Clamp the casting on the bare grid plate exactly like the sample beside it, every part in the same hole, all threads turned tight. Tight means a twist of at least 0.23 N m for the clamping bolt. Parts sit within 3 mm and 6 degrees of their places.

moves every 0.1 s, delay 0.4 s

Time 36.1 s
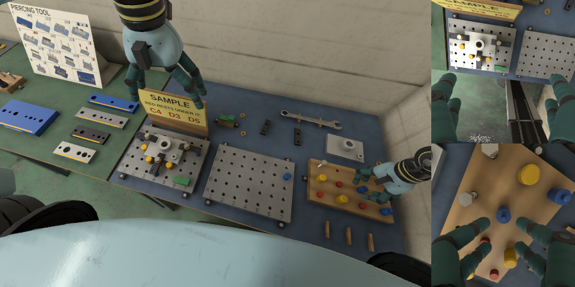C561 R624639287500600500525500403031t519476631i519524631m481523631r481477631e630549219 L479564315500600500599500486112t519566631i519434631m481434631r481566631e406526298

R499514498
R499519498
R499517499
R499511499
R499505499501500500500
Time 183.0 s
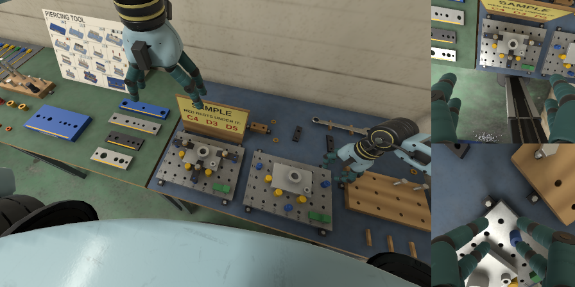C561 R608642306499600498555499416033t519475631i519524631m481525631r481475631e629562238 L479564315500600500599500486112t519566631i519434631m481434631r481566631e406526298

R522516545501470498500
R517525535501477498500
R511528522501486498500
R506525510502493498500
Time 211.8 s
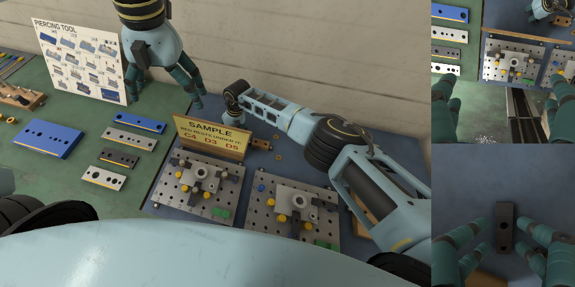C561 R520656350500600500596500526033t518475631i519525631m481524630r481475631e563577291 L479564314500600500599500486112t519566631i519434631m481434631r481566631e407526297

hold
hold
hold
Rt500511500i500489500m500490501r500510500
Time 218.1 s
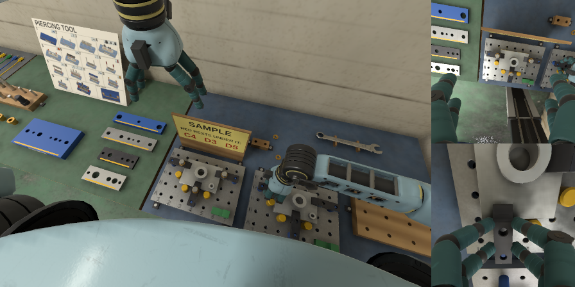C561 R551648288500600500471500404017t518483630i519517630m481517630r481483630e618581253 L479564315500600500599500486112t519566631i519434631m481434631r481566631e407526298

hold
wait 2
Rt500498500i500502500
R500497499
R500491499
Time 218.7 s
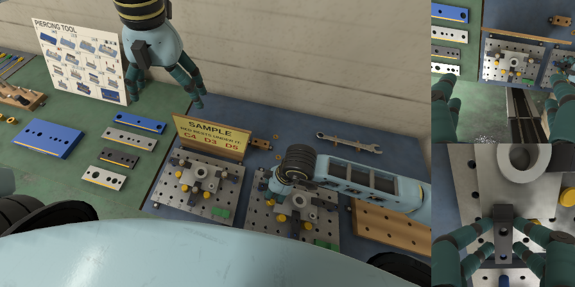C561 R551648288500600500471500404024t518480630i519520630m481521630r481479630e618581254 L479564315500600500599500486112t519566631i519434631m481434631r481566631e407526298

R500486499m500501500r500499500
R500485499t500499501i500502501m500502501r500498501
R500488499t500498501
Ri500502501m500502501r500498501
hold
Rm500501500r500499500
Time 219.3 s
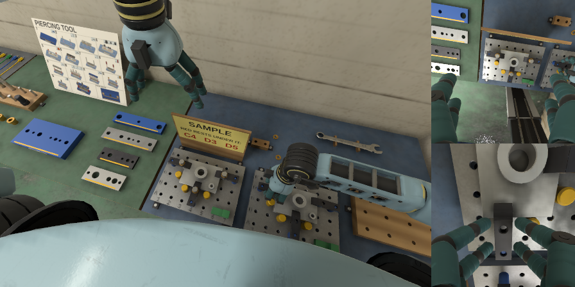C561 R551645288500600500471500404028t518478630i519522630m481522630r481479630e618580253 L479564315500600500599500486112t519566631i519434631m481434631r481566631e407526298

Rr500499500
hold
Rt500497501i500503501m500502501r500497501
Rt500487503i500513503m500512503r500488503
Rt500477503i500527503m500527503r500473503
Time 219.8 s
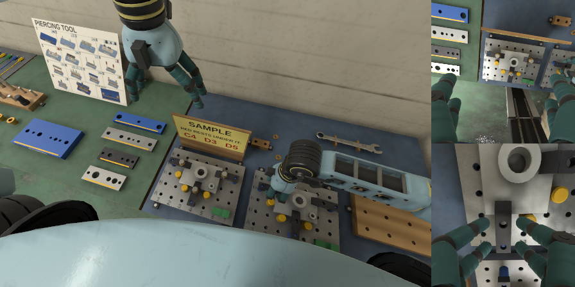C561 R551642288500600500471500404031t518476631i519524631m481524631r481476631e619579254 L479564315500600500599500486112t519566631i519434631m481434631r481566631e407526298

Rt500468501i500536500m500535500r500465500
Rt500471498i500531498m500532497r500468497
Rt500480497i500520497
hold
hold
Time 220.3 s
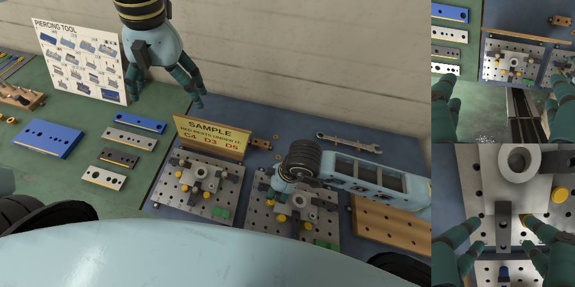C561 R551642288500600500471500404064t518460634i519540634m481540635r481460635e619579254 L479564315500600500599500486112t519566631i519434631m481434631r481566631e407526298

Ri500502499
R501499505500499500500t500511500i500489500m500488500r500512500
R505498515500498500500i500489500m500488500r500512500
R510497529500496500500t500511500i500489500m500489500r500511500
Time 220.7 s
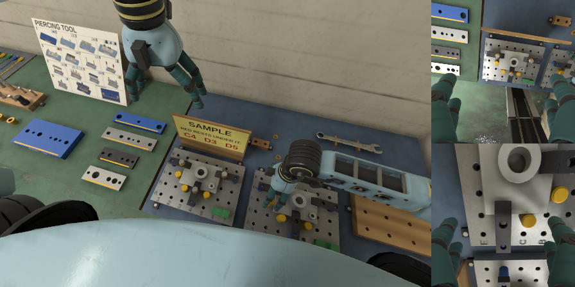C561 R551642288500600500471500404111t518435631i519565632m481565631r481435631e619579254 L479564315500600500599500486112t519566631i519434631m481434631r481566631e407526298

R516498542500495500500t500510499i500491499m500490499r500510499
R519499551501494500500t500511499i500490499m500489499r500511499
R521499556501493500500t500511494i500490497m500489495r500511495
R521499559501493500500t500513487i500489491m500488488r500512488
R521499559501493500500t500516483i500486485m500483483r500517483
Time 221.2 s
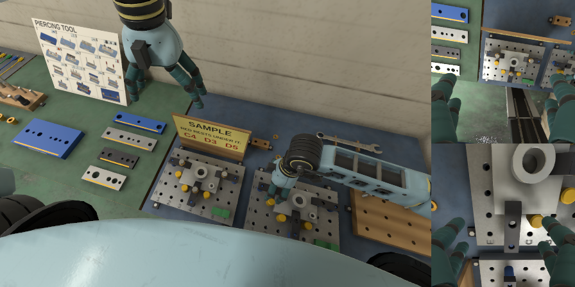C561 R553642293500600499474499404093t518445632i519555632m481555632r481445632e618578255 L479564315500600500599500486112t519566631i519434631m481434631r481566631e407526298

R521499560501492500500t500513485i500485483m500486484r500514484
R522499560502492500500t500510489i500487486m500489488r500511488
R521506558502493499500t500503496i500491490m500493492r500507492
R520516554502494499500t500503498i500497496m500497497r500503497
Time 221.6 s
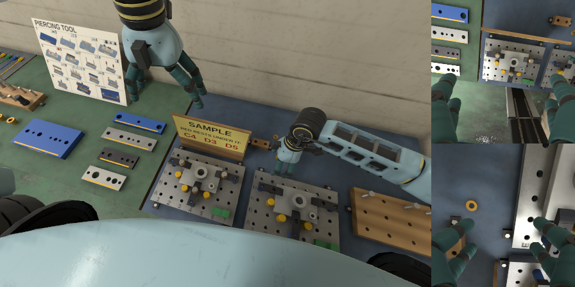C561 R560642313500600499482499402067t518460626i519544629m481542627r481458627e615577261 L479564315500600500599500486112t519566631i519434631m481434631r481566631e407526298

R516528545502494499500t500502499i500498498m500497498r500503498
R512540532t500501499
R507543518502497499500t500504498i500493497m500494497r500506497
R503538507t500502499i500497499m500498499r500502499
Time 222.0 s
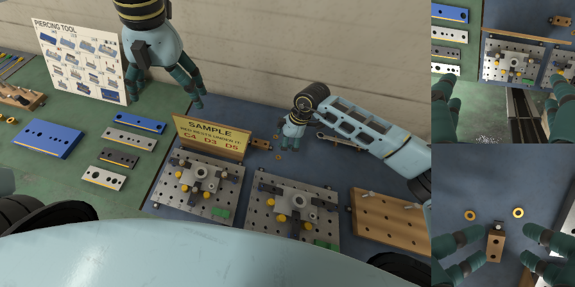C561 R567643335499600499491499400037t519474610i519527612m481527611r481473611e608577271 L479564314500600500599500486112t519566631i519434631m481434631r481566631e407526297

R501525501t500500499i500499499m500501500r500499500
R501513499t500498501m500502501r500498501
hold
R500501499
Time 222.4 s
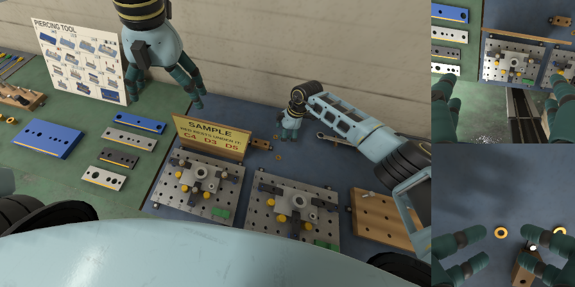C561 R572655348499600499497499400032t519476609i519525610m481524609r481476609e597580278 L479564314500600500599500486112t519566631i519434631m481434631r481566631e407526297

hold
hold
R500504497
R501508496
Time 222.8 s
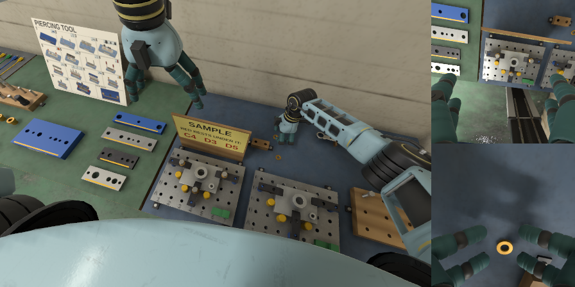C561 R573662349500600500497500400031t519476609i519524609m481524609r481476609e594582279 L479564314500600500599500486112t519566631i519434631m481434631r481566631e407526297

R501508497
hold
hold
hold
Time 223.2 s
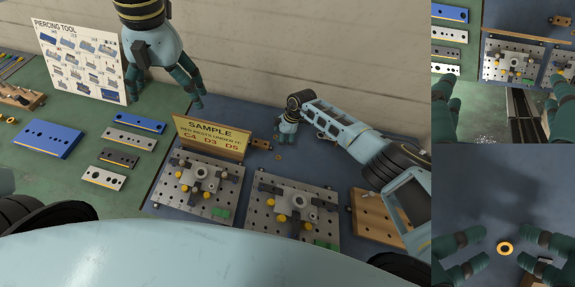C561 R573662349500600500497500400032t519476609i519524609m481524609r481476609e594582279 L479564314500600500599500486112t519566631i519434631m481434631r481566631e407526297

hold
Rt500511500i500488500m500488500r500512500
hold
Rt500512500i500488500m500489500r500511500
Rt500504497i500495497m500495497r500505497
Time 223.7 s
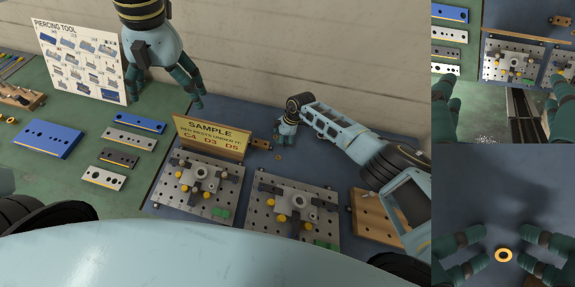C561 R573664348500600500497500400032t519476609i519524609m481524609r481476609e594583279 L479564314500600500599500486112t519566631i519434631m481434631r481566631e407526297

Rt500503498i500496497m500495497r500505497
Rt500503497i500496497m500494496r500506496
Rt500503499i500496498m500493497r500507497
Rt500503499i500496499m500492496r500508496
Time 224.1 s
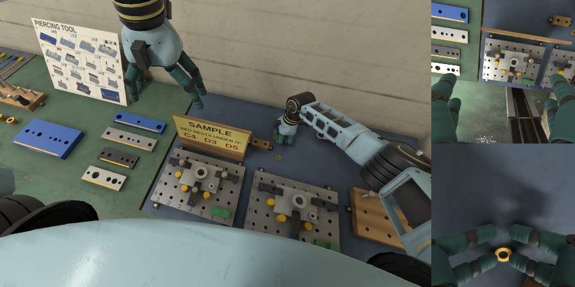C561 R573664348500600500497500400009t519487610i519513609m481514609r481486609e594583279 L479564314500600500599500486112t519566631i519434631m481434631r481566631e407526297

Ri500497499
Rm500491495r500509495
Rt500501499i500498499m500490494r500509494
Rt500498503i500504504m500497500r500503500
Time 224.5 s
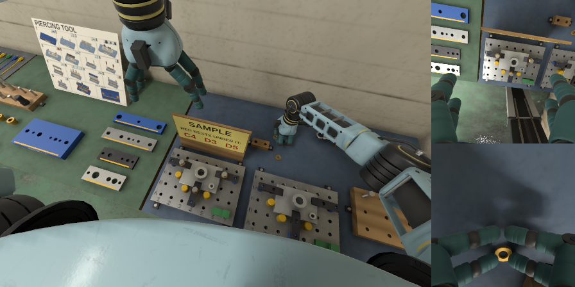C561 R573664348500600500497500400002t519490607i519509606m481514609r481487609e594583279 L479564314500600500599500486112t519566631i519434631m481434631r481566631e407526297

R500495497m500496500
R499487496500501500500r500504500
R497479487m500495499r500505499
R493475473500502500500m500495498r500505498
R490476458500503500500m500495497r500506497
R487479448499503500500m500494496r500506496
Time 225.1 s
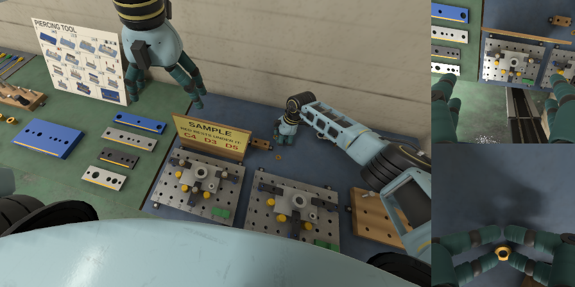C561 R573663348500600500497500400003t519490609i519509608m481513610r481487610e594583279 L479564314500600500599500486112t519566631i519434631m481434631r481566631e407526297

R486483444499503501500
R485486443499504501500m500494495r500507495
R485487442499504501500m500493495
R485487442498504500500m500493494r500507494
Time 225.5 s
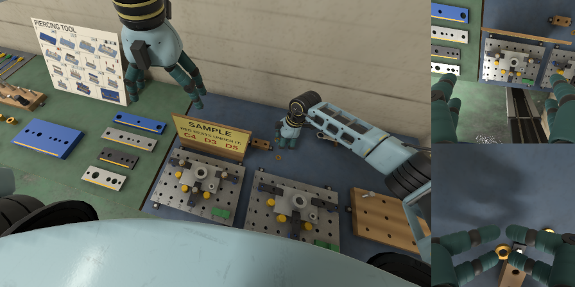C561 R570655338500600501494501400004t519490609i519510609m481513611r481487611e603581273 L479564314500600500599500486112t519566631i519434631m481434631r481566631e407526297

R485487441498503500500r500508494
R485487441498504500500m500492494
R485489443m500492494r500509494
R485491447499503501500m500491493r500509493
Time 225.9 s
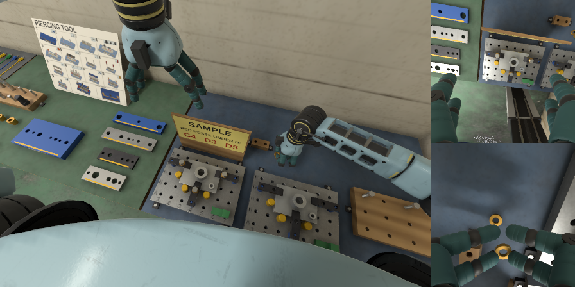C561 R565650318500600502490502401004t519490609i519510609m481513611r481487611e614579262 L479564314500600500599500486112t519566631i519434631m481434631r481566631e407526298

R488497455499503501500
R491503467m500490492r500510492
R495506480
R497504490499501500500r500510492
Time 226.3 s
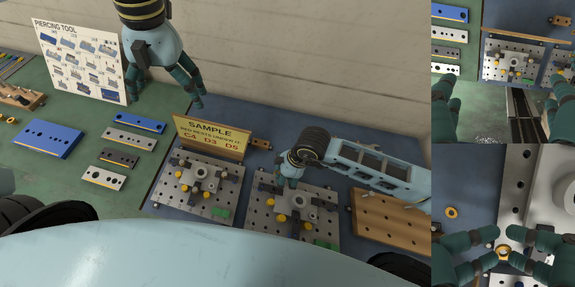C561 R560646298500600501486501401004t519490609i519510609m481513611r481487611e620577253 L479564315500600500599500486112t519566631i519434631m481434631r481566631e407526298

Rm500489491
Rr500511491
Rm500488491
Rm500488491
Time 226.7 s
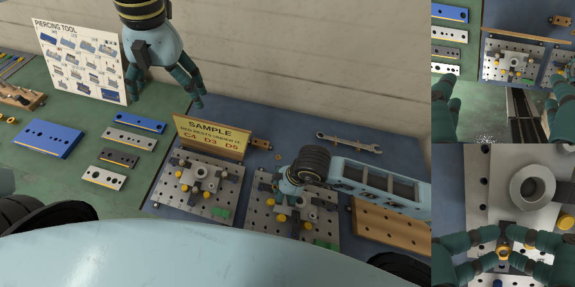C561 R557646287500600501483501401004t519490609i519510609m481513611r481487610e622577248 L479564315500600500599500486112t519566631i519434631m481434631r481566631e407526298

R500501500m500488490r500512490
R500504500m500487490
R500506500m500487489r500513490
R500506499
R500505499m500486489r500513489
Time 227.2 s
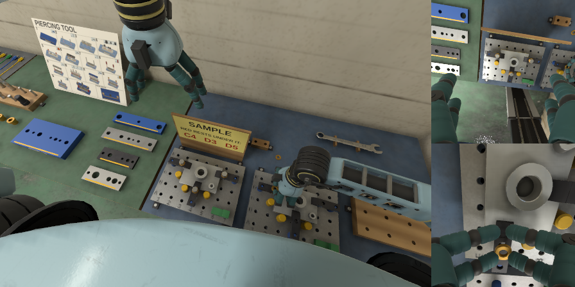C561 R557647287500600500483500402004t519490609i519510609m481513610r481487610e622577248 L479564315500600500599500486112t519566631i519434631m481434631r481566631e407526298

Rm500486488r500514489
hold
Rm500485488r500515488
hold
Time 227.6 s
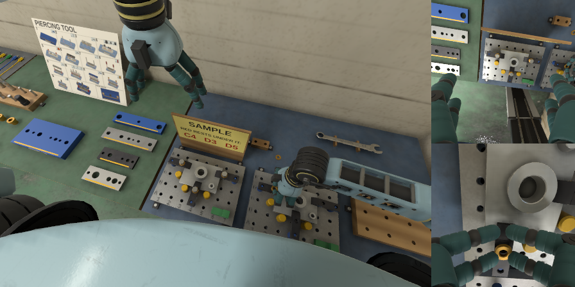C561 R557648287500600500483500402004t519490609i519510609m481513610r481487610e621578248 L479564315500600500599500486112t519566631i519434631m481434631r481566631e407526298

Rm500485487r500515487
Rt500488500i500512500m500496490r500504490
Rt500486500i500514500m500499490r500501490
Rm500501491r500499491
Rm500502494r500498494
Rm500504498r500496498
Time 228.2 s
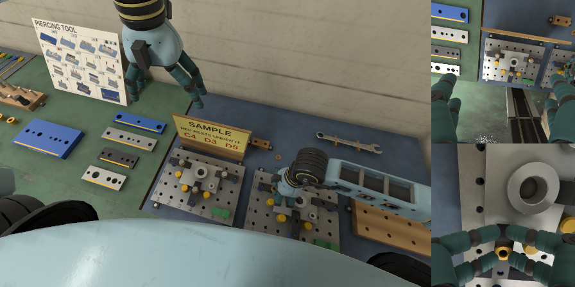C561 R557649287499600500483500402004t519490609i519510609m481513610r481487610e621578248 L479564315500600500599500486112t519566631i519434631m481434631r481566631e407526298

Rm500507504r500493504
R499495501m500507505r500493505e500497504
R498486503e500494507
R494478511
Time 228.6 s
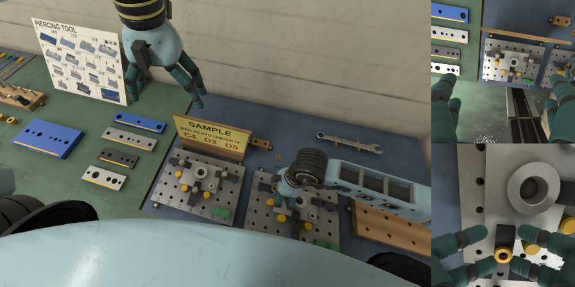C561 R557649287500600500483500402031t519476609i519523609m481515603r481485603e621578248 L479564315500600500599500486112t519566631i519434631m481434631r481566631e407526298

R489472522m500502502r500498502
R485470533
R482470541
R480473543
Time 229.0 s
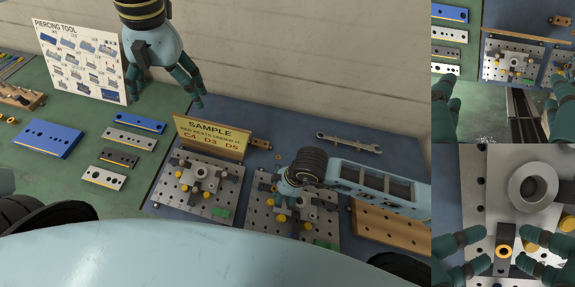C561 R557647288500600500483500402032t519476609i519524609m481522607r481478607e621577249 L479564315500600500599500486112t519566631i519434631m481434631r481566631e407526298

R481477542
R484485535
R488494525
R493500514
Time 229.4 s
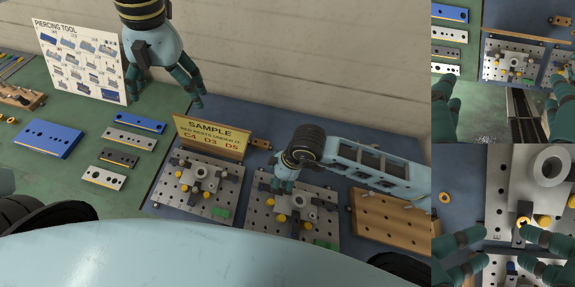C561 R552637298500600500483500402032t519476609i519524609m481524609r481476609e617577258 L479564315500600500599500486112t519566631i519434631m481434631r481566631e407526298

R497501506
R499501501
hold
hold
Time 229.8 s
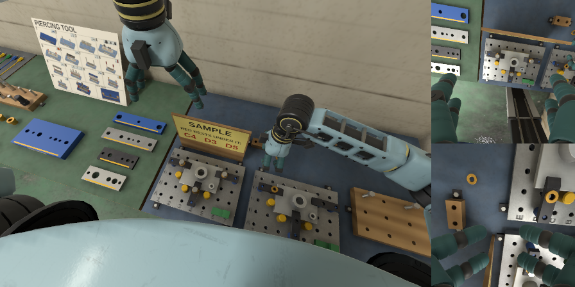C561 R547632311500600499483499402032t519476609i519524609m481524609r481476609e610578268 L479564314500600500599500486112t519566631i519434631m481434631r481566631e407526297

hold
B499497500
B497486500
B493472500
B490460501
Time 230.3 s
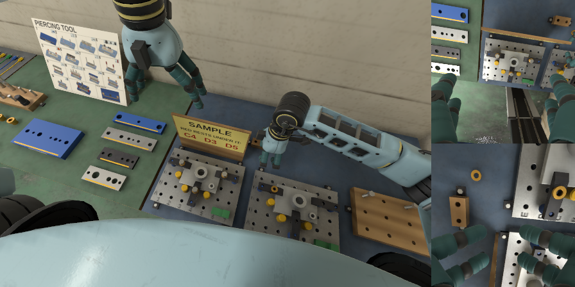C561 R546632313500600500483500402032t519476609i519524609m481524609r481476609e609578270 L479564314500600500599500486112t519566631i519434631m481434631r481566631e407526298

B488451500
B487446500
B486447500
B488452501
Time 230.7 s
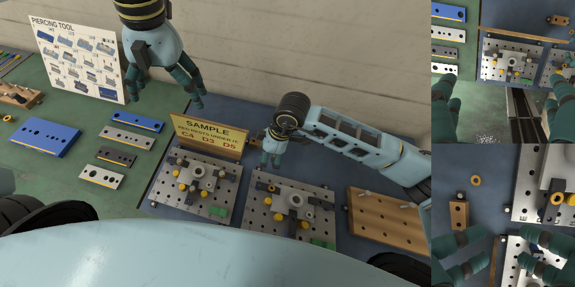C561 R547632313500600500483500402032t519476609i519524609m481524609r481476609e612578268 L480564314501600500599499486112t519566631i519434631m481434631r481566631e410526296

B490462501
B494474500
B497488500
hold
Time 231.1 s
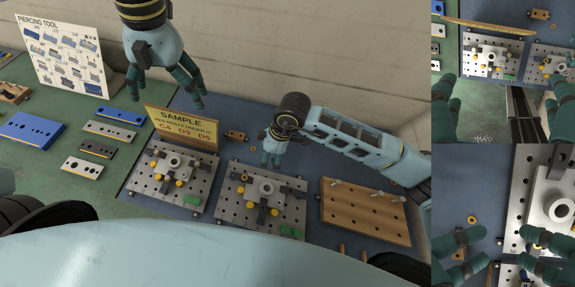C561 R545632313499600500483500402032t519476609i519524609m481524609r481476609e607578270 L479564314500600500599500485112t519566631i519434631m481434631r481566631e405526298

hold
hold
hold
hold
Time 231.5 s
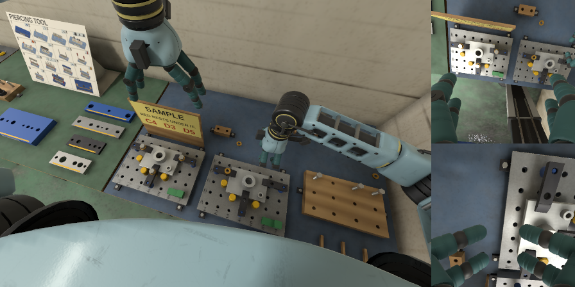C561 R544632314499600500483500402032t519476609i519524609m481524609r481476609e606579271 L479564315500600500599500486112t519566631i519434631m481434631r481566631e404526298

hold
hold
hold
R496506506
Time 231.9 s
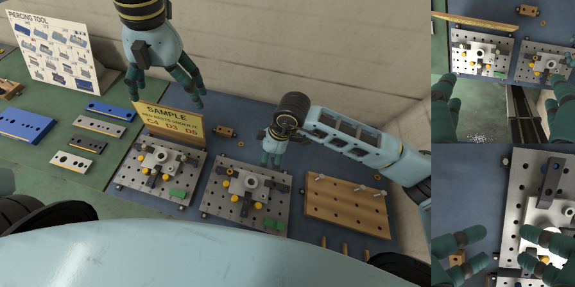C561 R546632313500600500483500402032t519476609i519524609m481524609r481476609e610578269 L480564314500600500599500486112t519566631i519434631m481434631r481566631e408526297

R493514514
R488524525
R483532533
R480537540
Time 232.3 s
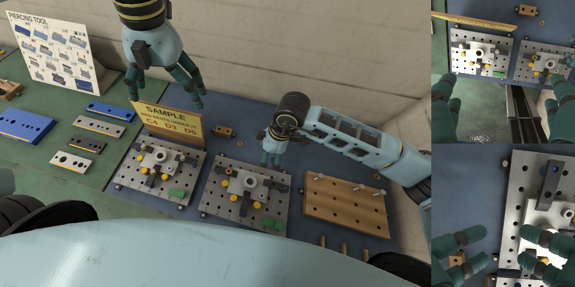C561 R546632313500600500483500402032t519476609i519524609m481524609r481476609e609578269 L479564315500600500599500486112t519566631i519434631m481434631r481566631e407526298

R479540542
R481541539
R484540534
R488534524502500500500
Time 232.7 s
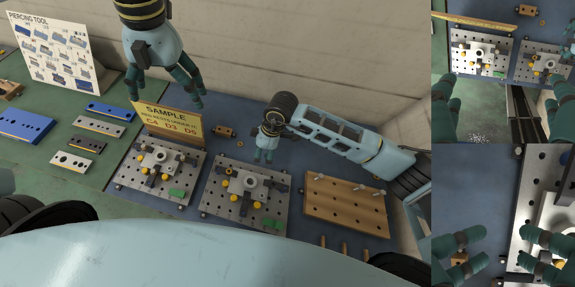C561 R542640321500600499483499402032t519476609i519524609m481524609r481476609e602581274 L479564315500600500599500486112t519566631i519434631m481434631r481566631e407526298

R493526514
R497515506
hold
hold
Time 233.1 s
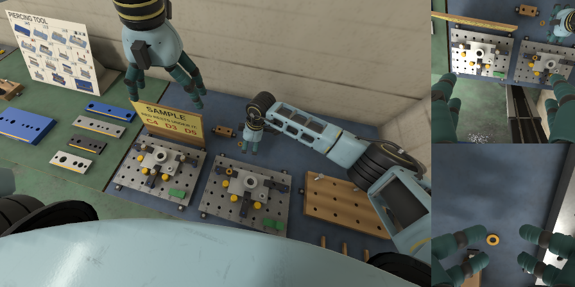C561 R535655335500600498483498402032t519476609i519524609m481524609r481476609e587585281 L479564314500600500599500486112t519566631i519434631m481434631r481566631e407526297

R500500499
hold
R500501499
R501505498
